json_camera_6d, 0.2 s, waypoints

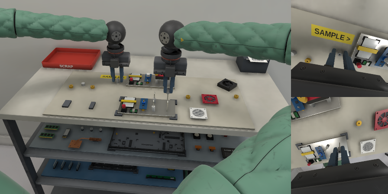R 84 -29 886, -1 82 57, 100 6 -7, 11. L -122 -79 1052, -1 82 57, 100 6 -7, 24. Camera 569, 1 -82 -58
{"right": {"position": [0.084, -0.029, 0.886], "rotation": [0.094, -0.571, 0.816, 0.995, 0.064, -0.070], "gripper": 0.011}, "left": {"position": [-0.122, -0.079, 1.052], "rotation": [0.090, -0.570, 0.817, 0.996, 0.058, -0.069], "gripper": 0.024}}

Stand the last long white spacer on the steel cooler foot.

{"right": {"position": [0.084, -0.025, 0.889], "rotation": [0.099, -0.571, 0.815, 0.995, 0.067, -0.074], "gripper": 0.000}, "left": {"position": [-0.122, -0.080, 1.052], "rotation": [0.098, -0.574, 0.813, 0.995, 0.063, -0.075], "gripper": 0.024}}
